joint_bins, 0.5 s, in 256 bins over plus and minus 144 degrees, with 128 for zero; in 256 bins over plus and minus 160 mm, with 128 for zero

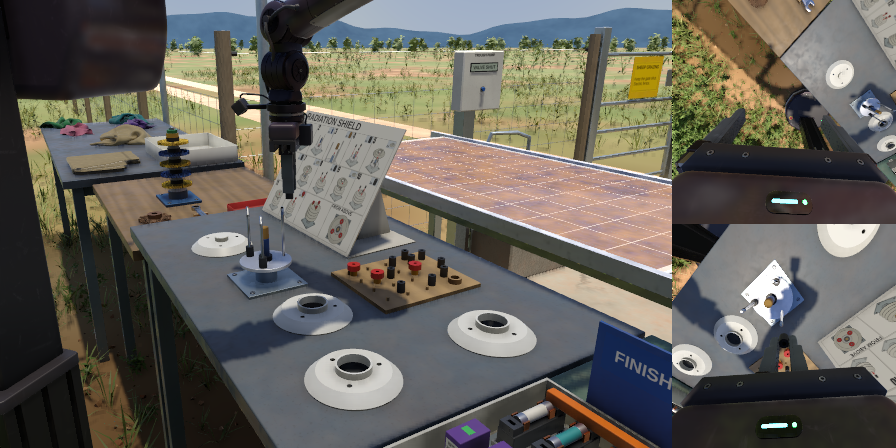R joints 93 46 -112 118 -72 -8 55, 389 -175 188, 0 -1 -100, 97 26 0, 14. L joints -25 136 32 104 -76 38 133, 461 317 443, 0 0 -100, 0 -100 0, 110. Torso joints 909. Base. Camera -511 -593 440, 89 32 -32, 34 -94 0

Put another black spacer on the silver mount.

127 126 127 128 130 127 129 0 128 128 128 128 128 128 128 255 129 128 128 128
